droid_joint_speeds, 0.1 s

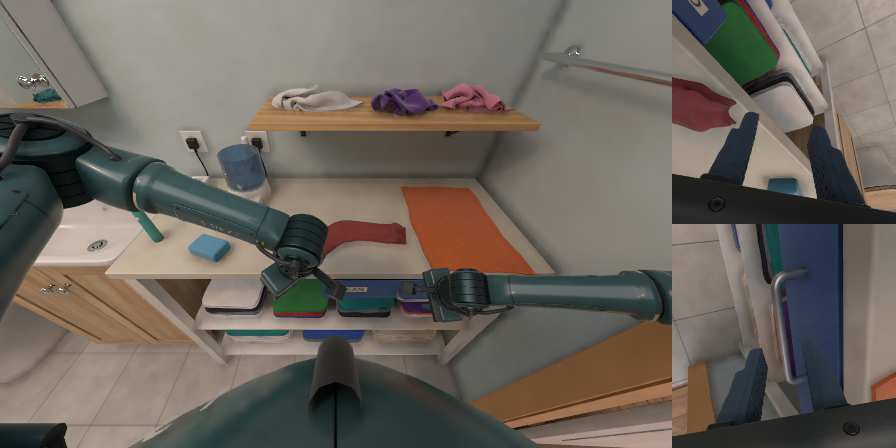R joints 73 58 -112 119 -147 58 -12, 415 -238 855, 43 1 -90, 90 10 42, 30. L joints 99 21 -114 120 -106 87 -34, 382 102 979, 26 27 -92, -72 70 0, 42. Torso joints 471. Base. Head 0 43. Camera 112 0 1404, 73 0 -68, 0 -100 0

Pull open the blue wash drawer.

[-0.12, -0.01, 0.03, -0.10, -0.04, -0.09, 0.20, 0.72, 0.00, -0.01, 0.00, 0.00, 0.00, 0.00, 0.01, 0.62, 0.000, 0.000, 0.000, 0.00, 0.00, 0.00]
